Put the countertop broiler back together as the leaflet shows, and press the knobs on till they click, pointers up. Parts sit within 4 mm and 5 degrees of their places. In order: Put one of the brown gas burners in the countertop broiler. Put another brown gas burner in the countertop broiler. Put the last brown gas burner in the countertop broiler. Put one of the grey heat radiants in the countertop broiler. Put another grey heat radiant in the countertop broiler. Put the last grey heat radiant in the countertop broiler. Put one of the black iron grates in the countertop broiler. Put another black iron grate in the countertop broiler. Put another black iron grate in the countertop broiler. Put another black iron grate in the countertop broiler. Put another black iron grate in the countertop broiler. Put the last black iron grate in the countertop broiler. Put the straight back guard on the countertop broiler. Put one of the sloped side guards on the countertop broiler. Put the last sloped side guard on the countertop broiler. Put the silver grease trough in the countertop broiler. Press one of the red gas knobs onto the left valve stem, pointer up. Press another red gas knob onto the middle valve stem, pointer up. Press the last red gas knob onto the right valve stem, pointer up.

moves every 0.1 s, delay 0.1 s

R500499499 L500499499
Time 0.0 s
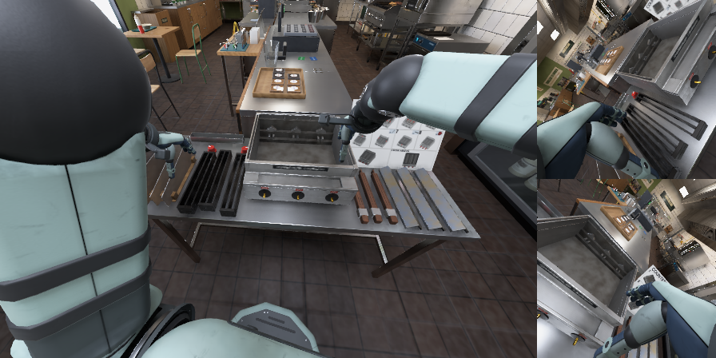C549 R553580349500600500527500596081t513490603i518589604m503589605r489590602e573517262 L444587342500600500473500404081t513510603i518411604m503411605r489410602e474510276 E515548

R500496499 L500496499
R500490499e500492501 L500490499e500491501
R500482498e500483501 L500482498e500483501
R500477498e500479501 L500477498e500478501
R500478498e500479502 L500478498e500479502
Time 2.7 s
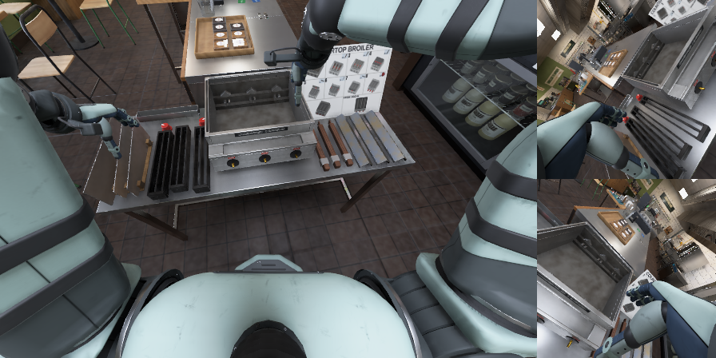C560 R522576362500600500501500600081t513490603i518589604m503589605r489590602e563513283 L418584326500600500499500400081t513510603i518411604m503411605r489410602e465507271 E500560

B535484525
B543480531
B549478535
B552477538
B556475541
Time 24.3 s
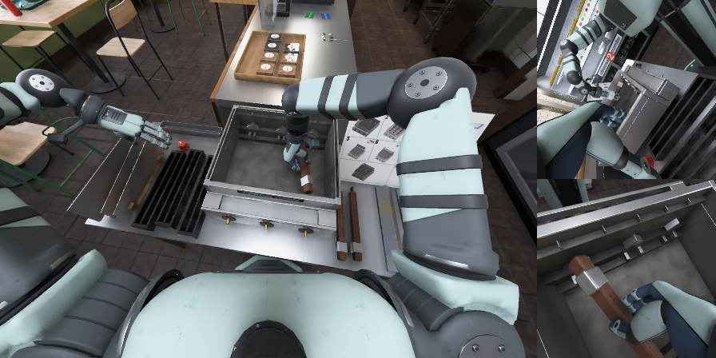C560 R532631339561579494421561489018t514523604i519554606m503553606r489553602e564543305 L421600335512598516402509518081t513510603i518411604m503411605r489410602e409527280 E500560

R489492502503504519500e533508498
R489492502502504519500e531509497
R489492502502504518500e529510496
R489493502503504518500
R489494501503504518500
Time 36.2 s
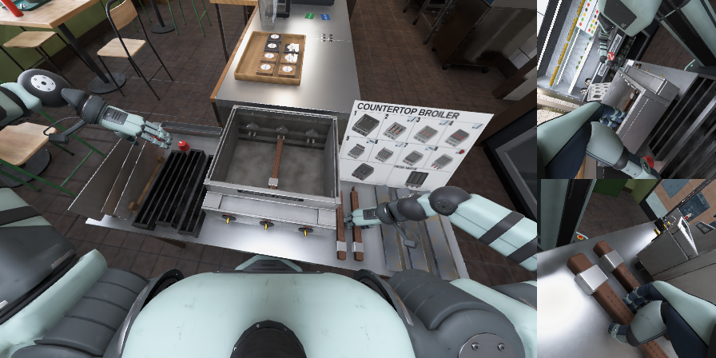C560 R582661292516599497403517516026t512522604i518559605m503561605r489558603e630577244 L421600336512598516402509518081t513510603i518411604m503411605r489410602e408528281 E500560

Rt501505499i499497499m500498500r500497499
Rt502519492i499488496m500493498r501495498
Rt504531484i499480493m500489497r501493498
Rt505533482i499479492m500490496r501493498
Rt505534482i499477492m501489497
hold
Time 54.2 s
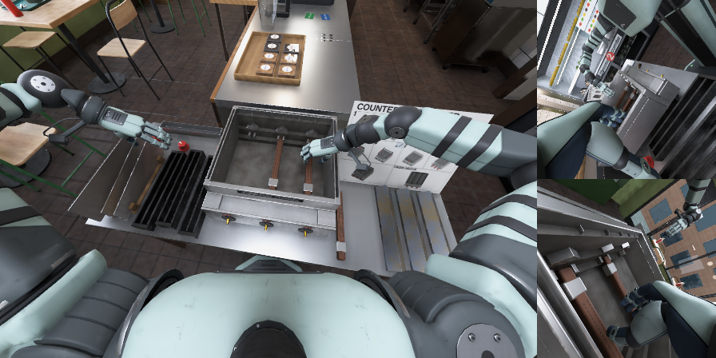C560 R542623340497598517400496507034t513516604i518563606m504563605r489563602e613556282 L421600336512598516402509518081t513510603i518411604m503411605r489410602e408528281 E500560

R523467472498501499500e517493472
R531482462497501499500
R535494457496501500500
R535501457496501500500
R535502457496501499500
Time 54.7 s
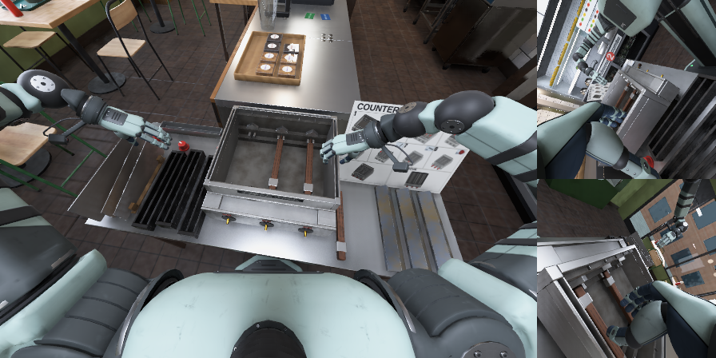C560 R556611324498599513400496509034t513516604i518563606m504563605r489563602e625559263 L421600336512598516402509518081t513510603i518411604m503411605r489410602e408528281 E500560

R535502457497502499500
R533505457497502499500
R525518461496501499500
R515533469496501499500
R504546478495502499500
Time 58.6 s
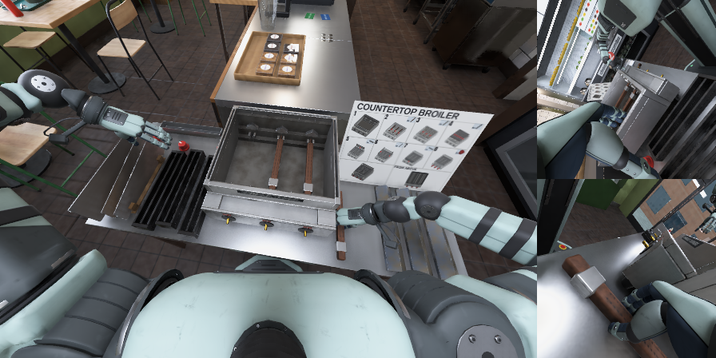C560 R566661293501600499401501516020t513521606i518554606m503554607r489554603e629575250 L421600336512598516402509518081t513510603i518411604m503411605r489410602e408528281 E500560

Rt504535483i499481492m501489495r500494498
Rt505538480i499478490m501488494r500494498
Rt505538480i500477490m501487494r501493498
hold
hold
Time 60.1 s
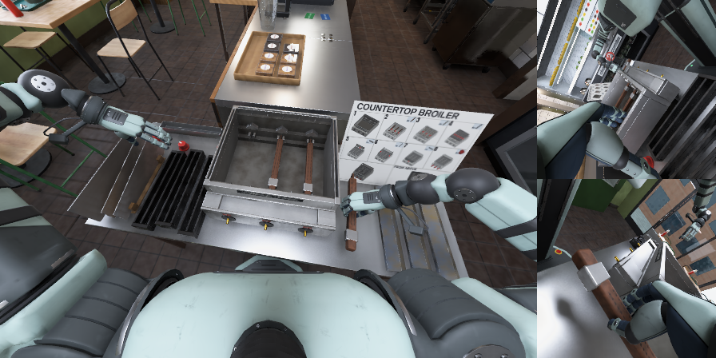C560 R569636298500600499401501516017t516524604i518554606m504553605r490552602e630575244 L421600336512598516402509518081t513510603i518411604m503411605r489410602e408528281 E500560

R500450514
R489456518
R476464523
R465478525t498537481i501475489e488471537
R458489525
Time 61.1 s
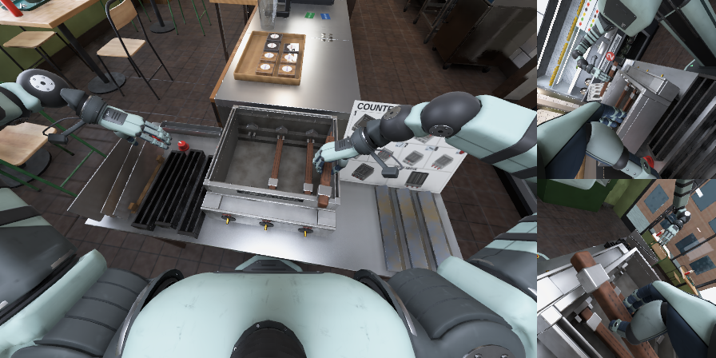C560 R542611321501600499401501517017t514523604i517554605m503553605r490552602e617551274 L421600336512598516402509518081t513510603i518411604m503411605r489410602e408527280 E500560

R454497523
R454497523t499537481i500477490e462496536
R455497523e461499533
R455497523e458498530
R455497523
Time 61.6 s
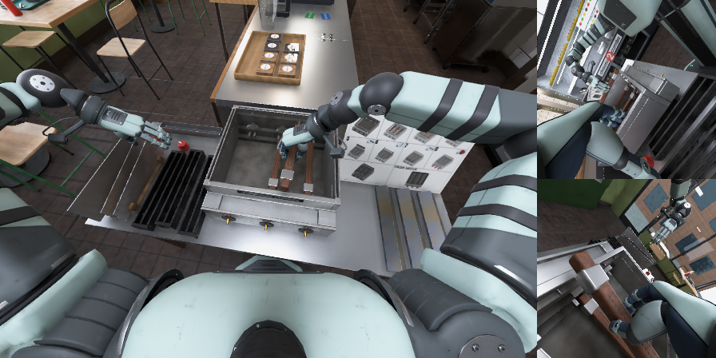C560 R515611335501600499401501517017t513523604i517553605m503553605r490553602e593546296 L421600335512598516402509518081t513510603i518411604m503411605r489410602e408527280 E500560

R455497522
R455498522501501501500
R457502521
R460508518
R467518513
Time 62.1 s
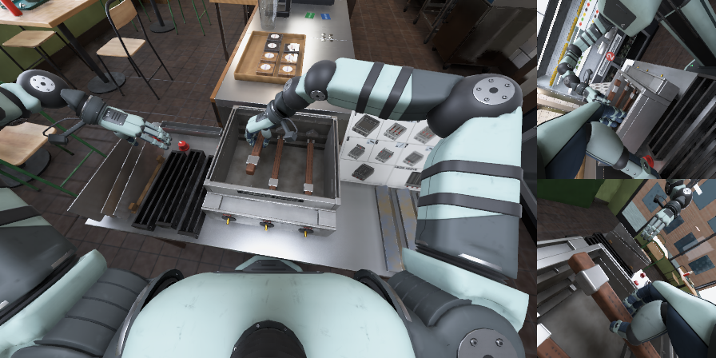C560 R493612346500600499402501518017t512523604i517553605m503553605r490553602e574547305 L421600335512598516402509518081t513510603i518411604m503411605r489410602e409527280 E500560

R474526509
R483527505
R489520502
R495511500
R499503499
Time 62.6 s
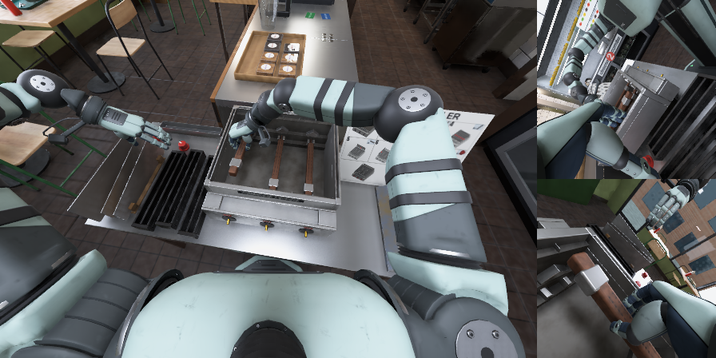C560 R480625350500600499402500518017t512523604i517553605m503553606r490553602e559555310 L421600335512598516402509518081t513510603i518411604m503411605r489410602e409527280 E500560

hold
hold
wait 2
R502496498
hold
hold
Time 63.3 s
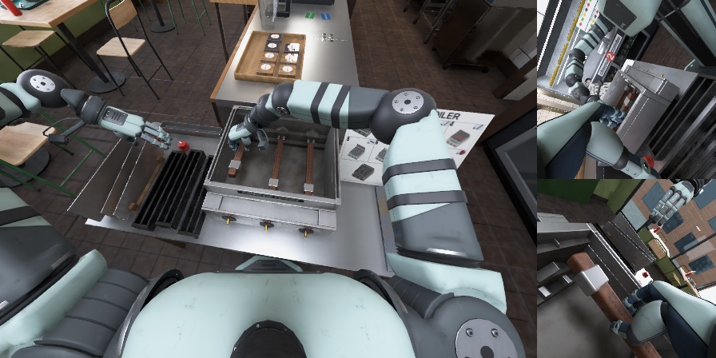C560 R480626351500600499402500518017t512523604i517553605m503553606r490553602e560555310 L421600335512598516402509518081t513510603i518411604m503411605r489410602e409527280 E500560

hold
R501507498502498500500
R501518497504496500500e499514503
R502525497504496499500
R502524498503498500500
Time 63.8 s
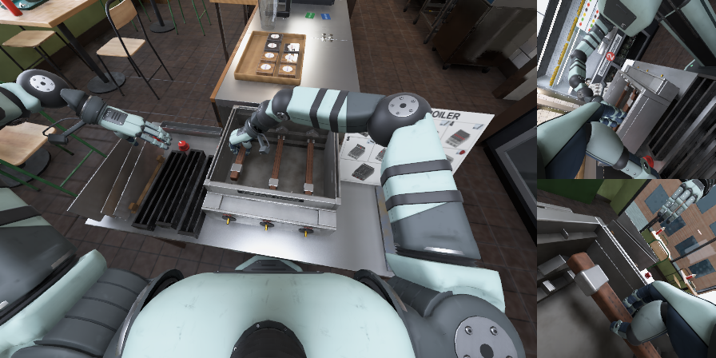C560 R480633350501600503401500514017t512523604i517553605m503553606r490553602e560559311 L421600335512598515402509518081t513510603i518411604m503411605r489410602e409527280 E500560

R501522498502499500500
R501520498
R500514499
R501510499
R501508499
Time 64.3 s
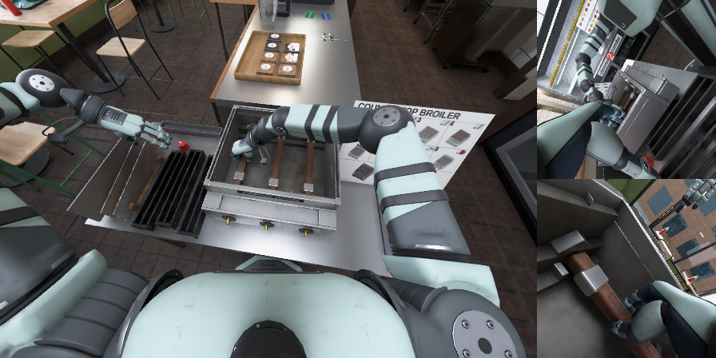C560 R480643350501600505401500513017t512523604i517553605m503553606r490553602e558564312 L421600335512598516402509518081t513510603i518411604m503411605r489410602e409527280 E500560

R501507499
R501503499
R501499498t503537481r500494498
hold
hold
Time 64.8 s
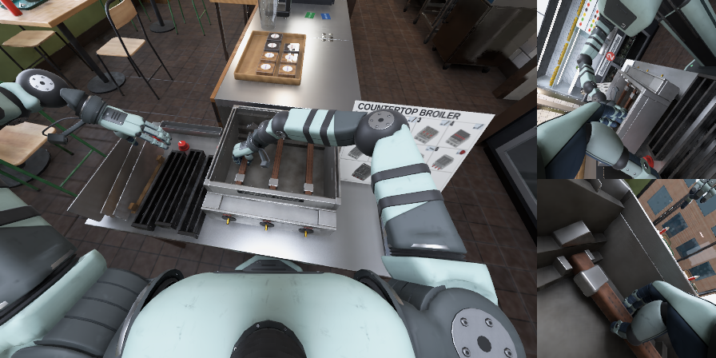C560 R480646350501600505401500513017t512523604i517553605m503553606r489553602e558567312 L421600335512598516402509518081t513510603i518411604m503411605r489410602e409527280 E500560

R502499499t501529488i500482493m500490496r500496499
Rt500511497i501494498m500497499r500499500
Rt500499500i500501500m500501500r500501500
hold
Ri500501500m500501500r500501500
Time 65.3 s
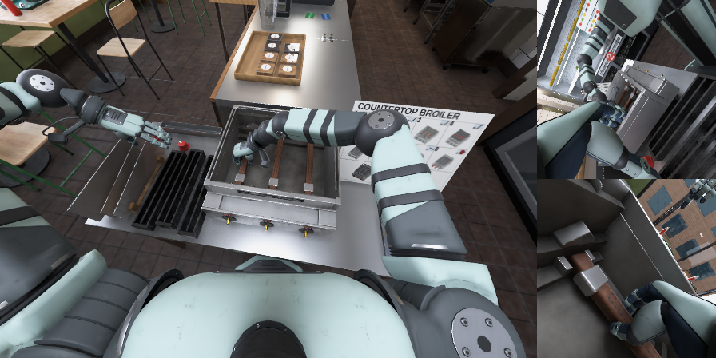C560 R480646351500600505401500513021t512521605i517555606m503555606r489554603e558567312 L421600335512598516402509518081t513510603i518411604m503411605r489410602e409527280 E500560

Rt500500499r500501500
Rt500498500i500502500m500503500r500503500
Rt500494499i500506499m501506499r501506499
Rt500494500i500508499m501508499r501508499
Rt501496500i501505500m500505500
R500499498t501499500m500502500r500503500
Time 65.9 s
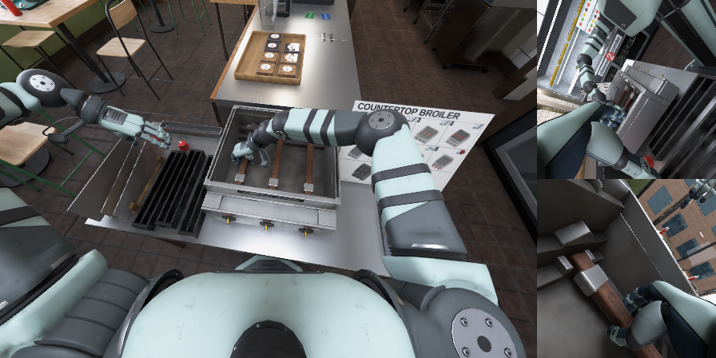C560 R480646351501600505401500513035t512515604i517563605m504563605r490563602e558567312 L421600335512598516402509518081t513510603i518411604m503411605r489410602e409527280 E500560

Re495493499
Rt500501500i500499500e491485498
Re487480497
Re484482497
Re483484496
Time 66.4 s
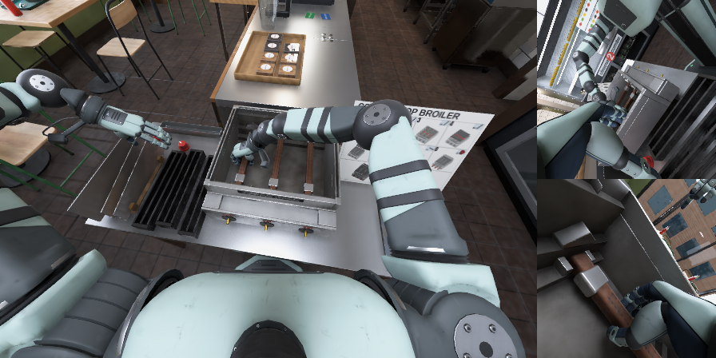C560 R480646350501600505401500513034t513516604i518563605m504563605r490564602e555562312 L421600335512598516402509518081t513510603i518411604m503411605r489410602e409527280 E500560

R502500499e481485495
Re480486494
Re479489494
Re479494495
Re478495494
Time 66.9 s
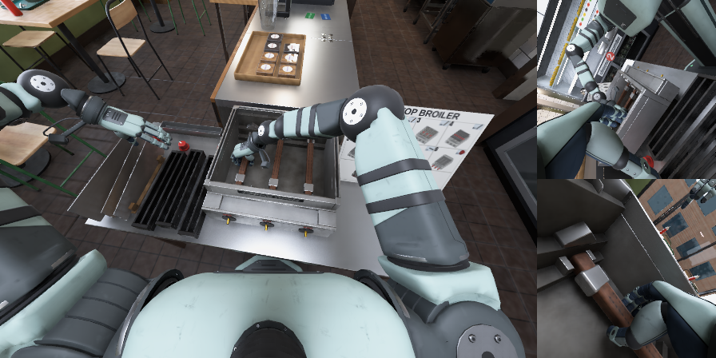C560 R480647350501600505401500513034t513516604i518563605m504563605r490564602e545553309 L421600336512598516402509518081t513510603i518411604m503411605r489410602e409527280 E500560

R501497499e479495493
R501487499e488491494
R501476499e498485494
R502461499
R501453498
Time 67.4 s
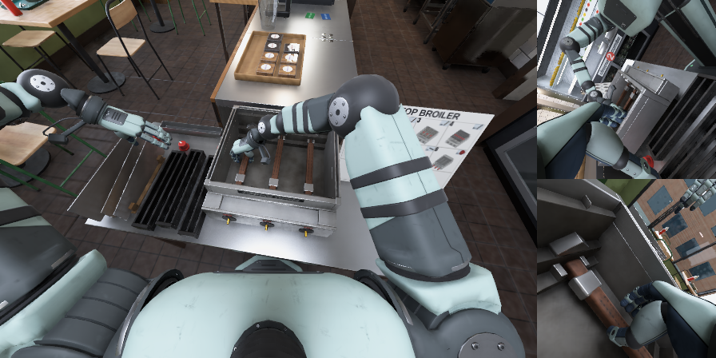C560 R480640350501600505401500513034t513516604i518563605m504563605r490564602e538547305 L421600335512598516402509518081t513510603i518411604m503411605r489410602e409527280 E500560

R501447498
R505447496
R518454492
R532465487499500500500
R544481483
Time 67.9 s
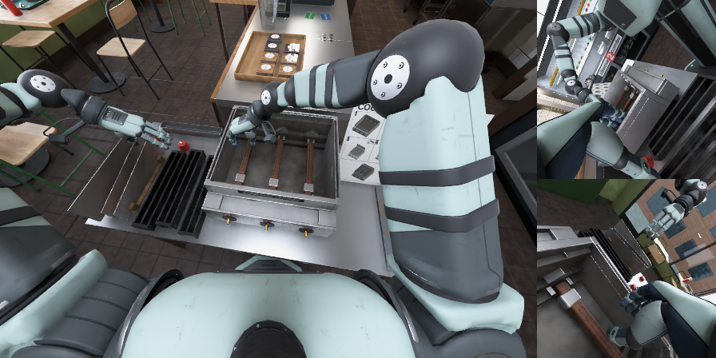C560 R487613348501600505401500513034t513516604i518563605m504563605r490564602e545527295 L421600336512598516402509518081t513510603i518411604m503411605r489410602e409527280 E500560

R550493481499501500500
R551499480
R551500480
R552500480499500500500
R551500480
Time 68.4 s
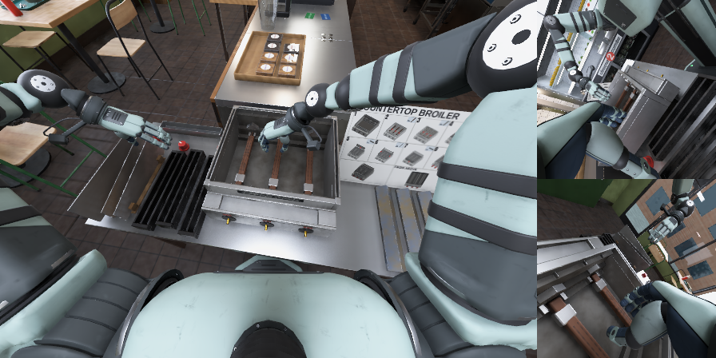C560 R513611338501600504401500514034t513516604i518563605m504563605r490564602e560517287 L421600336512598516402509518081t513510603i518411604m503411605r489410602e409528280 E500560

R552500480
R552499480499500500500
R552499479
R551500480e522496485
R552500480e521497485
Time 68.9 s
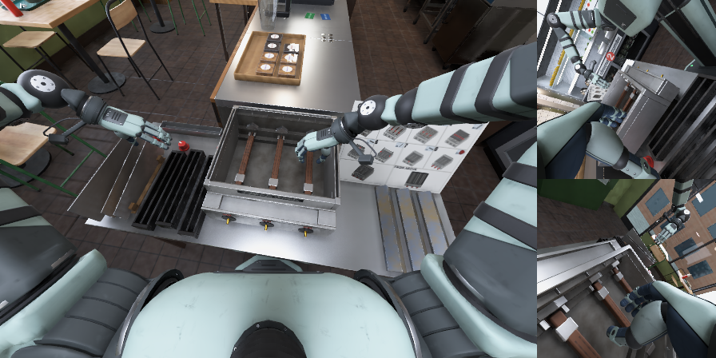C560 R540611328500600503401500514034t513516604i518563605m504563605r490564602e574513278 L421600336512598516402509518081t513510603i518411604m503411605r489410602e408528281 E500560

R552500480499501500500
R552499480
R553500480
R552500480
R551501481
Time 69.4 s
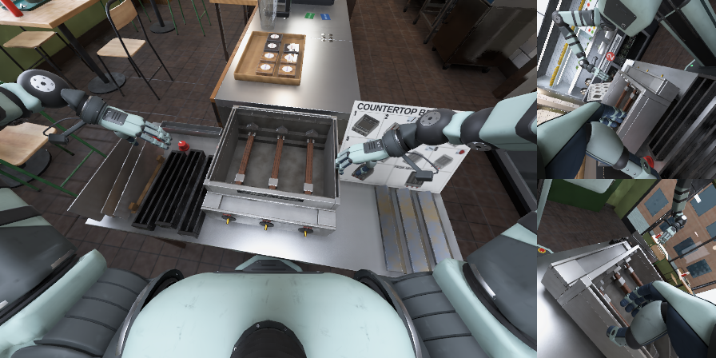C560 R565611318500600503401500515034t513516604i518563605m504563605r490564602e584512270 L421600336512598516402509518081t513510603i518411604m503411605r489410602e408528281 E500560

R551503480499500500500
R550507480
R549514479
R545521479499501499500
R540530480
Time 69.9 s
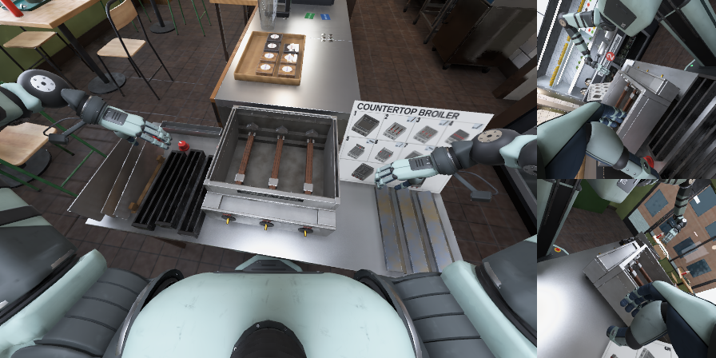C560 R591615308500600502401500515034t513516604i518563605m504563605r490564602e594515265 L421600336512598516402509518081t513510603i518411604m503411605r489410602e408528281 E500560

R533536481
R527542482499500500500
R522547483
R518548485
R515547486500501499500
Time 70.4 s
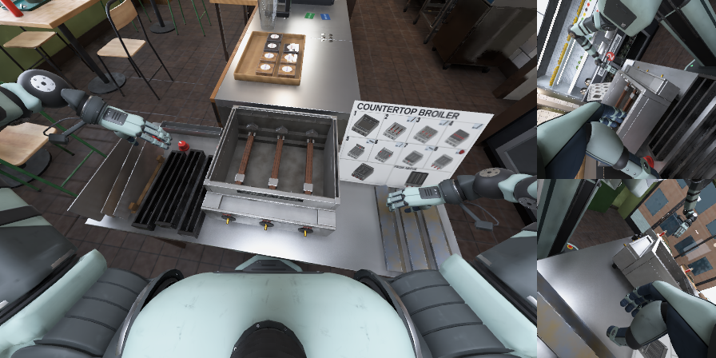C560 R606637298500600500401500516034t513516604i518563605m504563605r490564602e606529270 L421600336512598516402509518081t513510603i518411604m503411605r489410602e408528281 E500560

R512540488
R509530490
R505517494
R502506497
hold
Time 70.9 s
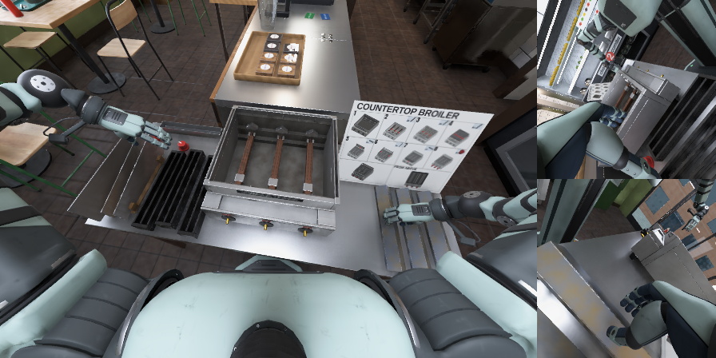C560 R611653294500600500401500516034t513516604i518563605m504563605r490564602e614544274 L421600336512598516402509518081t513510603i518411604m503411605r489410602e408528281 E500560

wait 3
R500500499
hold
Rt500497501i500505501m500502500r500498500
Rt500488502i501513502m500509502r500487494
Rt500480500i502521500m501518501r501475480
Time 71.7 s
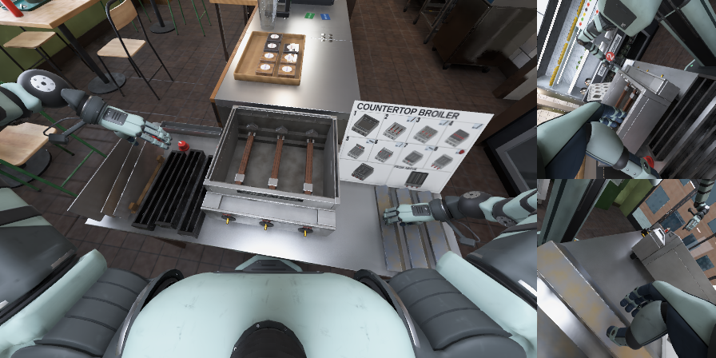C560 R611654294501600500401501516036t513515604i518564606m504564605r490563602e614544274 L421600336512598516402509518081t513510603i518411604m503411605r489410602e408528281 E500560

Rt500479498i502520498m502522500r502475464
Rt500485497m502517498r502485464
Rt500492498r501495476
Rr500499490
Rm500501500r500500496
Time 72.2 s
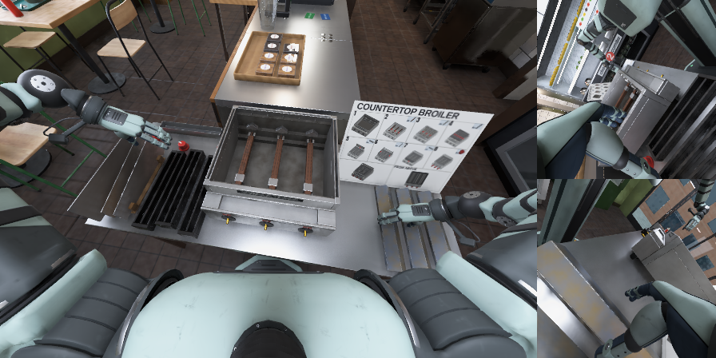C560 R611654294501600500401501516081t512491603i520587605m506589605r492534560e614544274 L421600336512598516402509518081t513510603i518411604m503411605r489410602e408528281 E500560

hold
hold
R498508501t500508501i500498500m500497500
R498516502499500499500t500509501i500495500m500495500
R499518501t500507501i500497500m500495500
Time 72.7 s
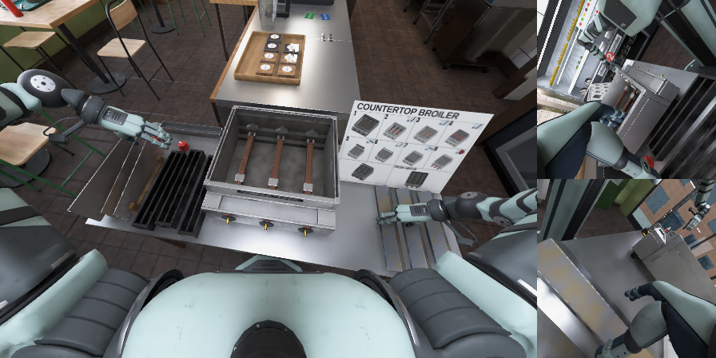C560 R611656294501600500401501516079t512494604i519584606m506588605r492534556e615545274 L421600336512598516402509518081t513510603i518411604m503411605r489410602e408528281 E500560

R499515500i501500499m500495500
R499511500i501503498m500495500
R500507499i501503498m500496500
R500504499t500504500i500506498m500499500
Rt500513501i500501500m500494501r500500498
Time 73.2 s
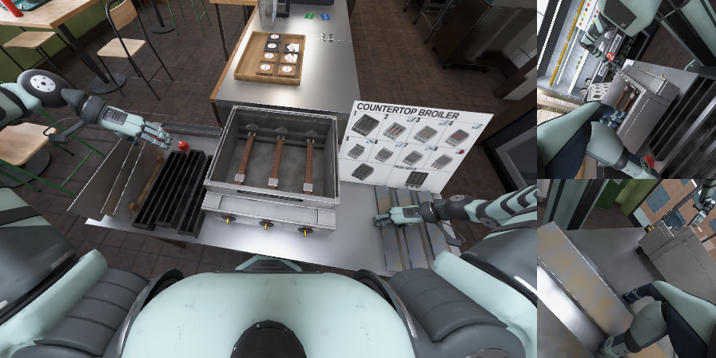C560 R611662295501600499401501516069t512499604i520579607m505582605r492534556e616551276 L421600336512598516402509518081t513510603i518411604m503411605r489410602e408528281 E500560

Rt501523500i500496501m500489501
Rt501523499i500494501m500488500r500500497
Rt501518499i500496500m500491500
Rt501515498i500495499m500493499r500500498
R500502498t502526495i499488500m499487499r500500498
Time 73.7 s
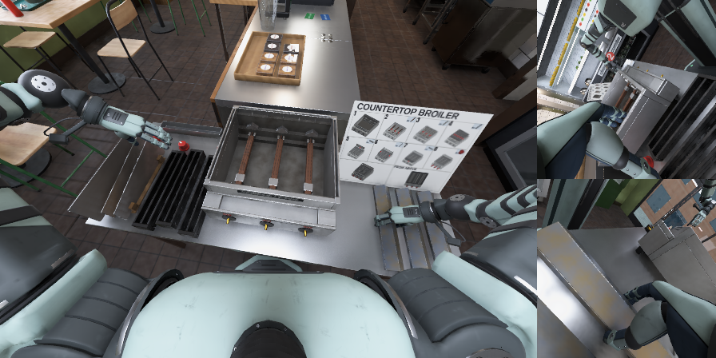C560 R611662295501600499401501516055t513509605i520578607m506576605r492534552e616551276 L421600336512598516402509518081t513510603i518411604m503411605r489410602e408528281 E500560

R500501498t503536490i499482500m499482497r500500498
R501500499m499481496r500500498
Rt503539487i499479498m500476495r500500498
Rt503538486i499478497m500475494r500501498
Rr500501498
hold
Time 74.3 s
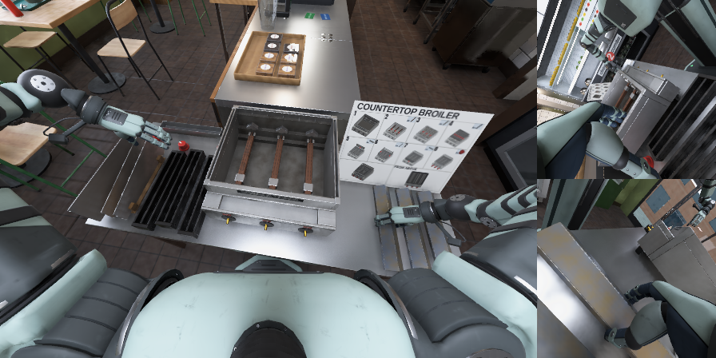C560 R611662295501600499401501516051t513512605i520576606m506576605r492535548e616550276 L421600336512598516402509518081t513510603i518411604m503411605r489410602e408528281 E500560

R500500499
Rm499476495r500501499
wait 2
R500490499
R499480499
R493467503e491472494
R488457505e486466494
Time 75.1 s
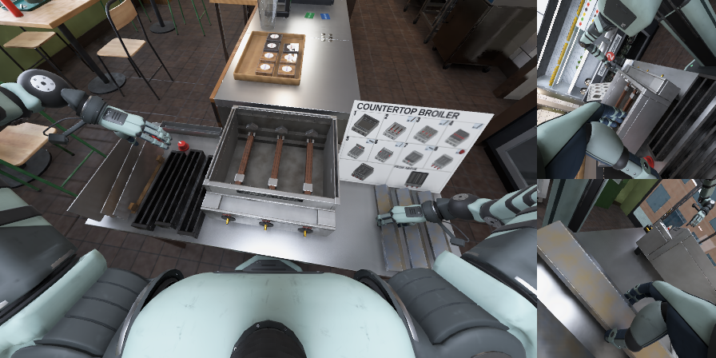C560 R611658294501600499401501517051t513511604i520575606m506575605r492536547e614547275 L421600336512598516402509518081t513510603i518411604m503411605r489410602e408528280 E500560

R484451507e481462494
R482450508
R480449509
R480451509500500501500
R476453511
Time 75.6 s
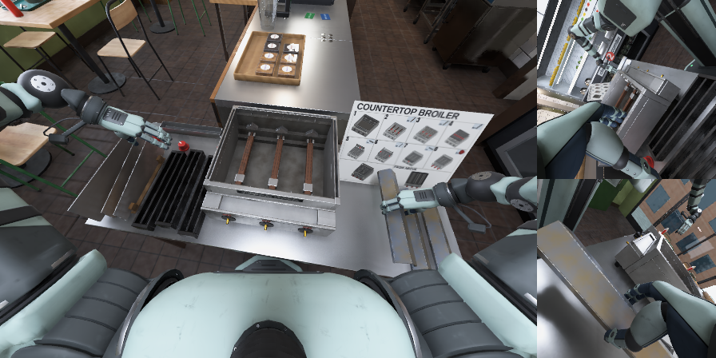C560 R603635299502600499401502517051t513511604i520575606m506575605r492536547e604528271 L421600336512598516402509518081t513510603i518411604m503411605r489410602e408528281 E500560

R472456512
R465462514
R460469515e474483500
R456477516e474488506
R453484517
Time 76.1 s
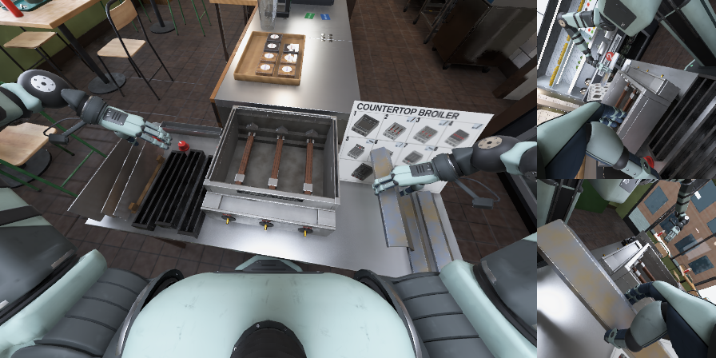C560 R587615306501600499401501517051t513511604i520575606m506575605r492536547e591514266 L421600336512598516402509518081t513510603i518411604m503411605r489410602e408528281 E500560

R452490517500500501500
R452494517
R451496517t504540486i498480499r500501500
R451497519
R456497525
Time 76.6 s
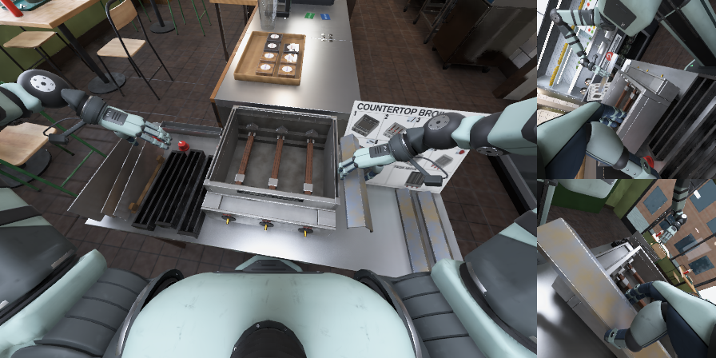C560 R559611317500600499401501517051t513511604i520575606m506575605r492536547e578511272 L421600336512598516402509518081t513510603i518411604m503411605r489410602e408528281 E500560

R462497532
R473497540
R483498546500500501500e502522529
R490503547e505526531
R494508541e502528530
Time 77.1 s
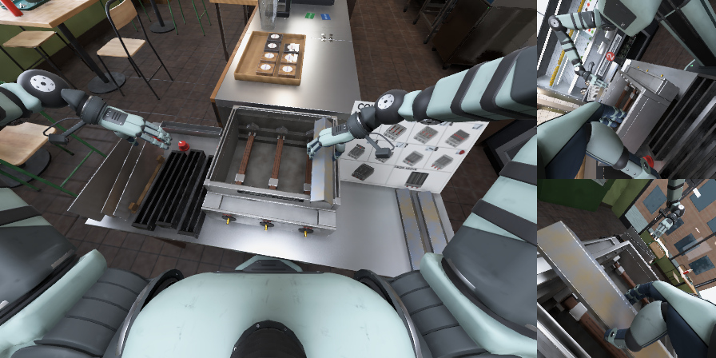C560 R543611337500600498401500516051t513511604i520575606m505575605r492537547e575519286 L421600336512598516402509518081t513510603i518411604m503411605r489410602e409527280 E500560

R496514526e500524524
R498517510
R501512501
R501504499
R501499499
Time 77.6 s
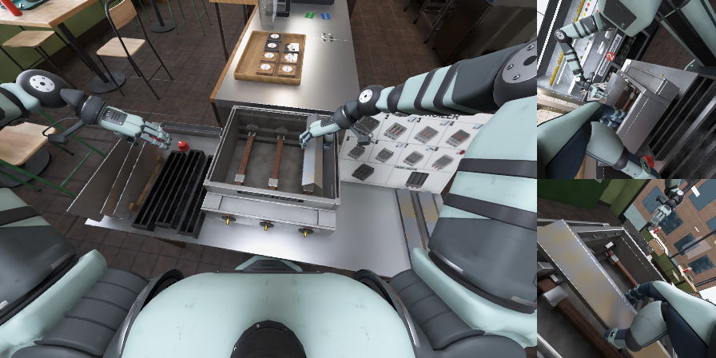C560 R542619347499600498401500516051t513511604i519575606m505575605r492537547e575527293 L421600335512598516402509518081t513510603i518411604m503411605r489410602e408527280 E500560

hold
hold
hold
R503507497501500500500
R504516497503499499500
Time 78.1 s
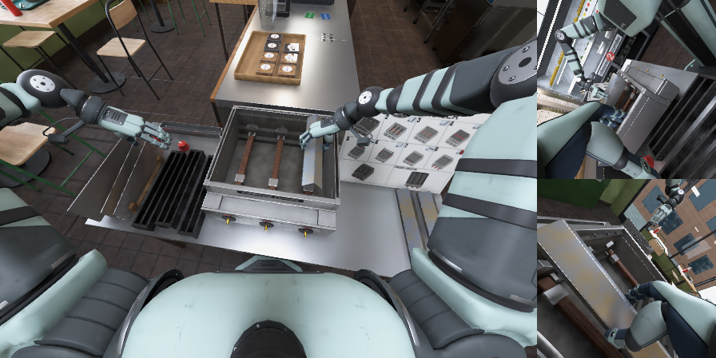C560 R542620347499600499401500516051t513511604i519575606m505575605r492537547e575527293 L421600335512598516402509518081t513510603i518411604m503411605r489410602e408527280 E500560

R505523497
R503523498502499499500
R502522498
R501520498
R501515499
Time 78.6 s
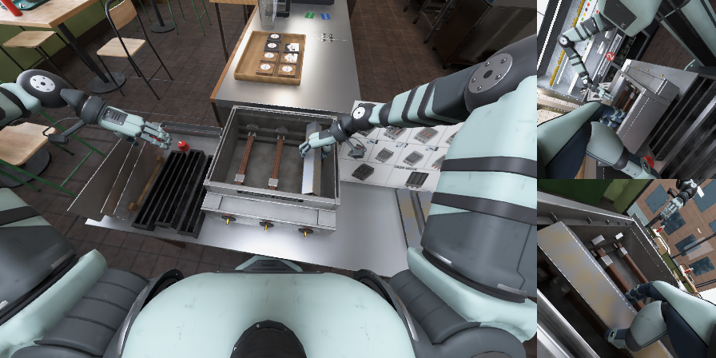C560 R543631346501600501401501515051t513511604i519575606m505575605r492537547e574532297 L421600335512598516402509518081t513510603i518411604m503411605r489410602e408527280 E500560

R500511499
R500509499
R500507499t502540486
R500503498
hold
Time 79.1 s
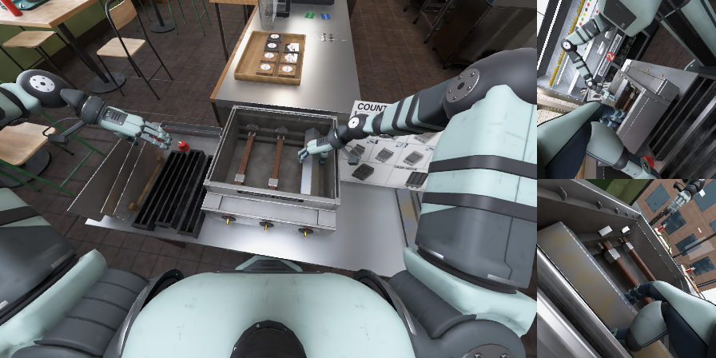C560 R543639347501600502401501515051t513511604i519575606m505575605r492537547e574538301 L421600335512598516402509518081t513510603i518411604m503411605r489410602e408527280 E500560

hold
hold
R501501499t501522496i500490500m500488498
R501500499t501500500i500500501m500499500
Rt500499500i500501500m500501500
hold
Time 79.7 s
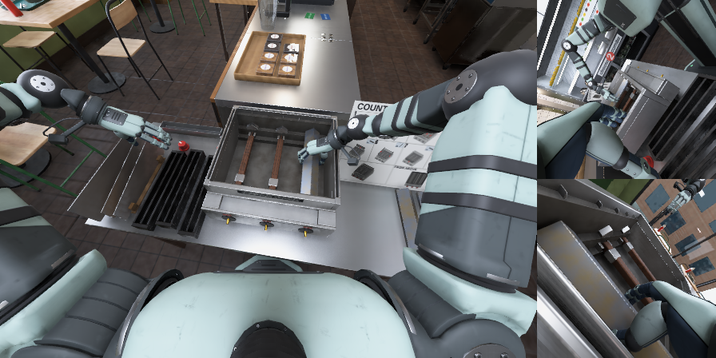C560 R543639347501600502401501515055t513509605i520576606m505576605r492537547e574538301 L421600336512598516402509518081t513510603i518411604m503411605r489410602e409527280 E500560

Rt499500500i500501500m500501500
hold
Rt500496499i500505500m500504500
Rt500492499i500508499m500509500r500499504
Rt500490500i500508499
Rm500503500r500499504
Rt500497500i500501500m500499500r500499504
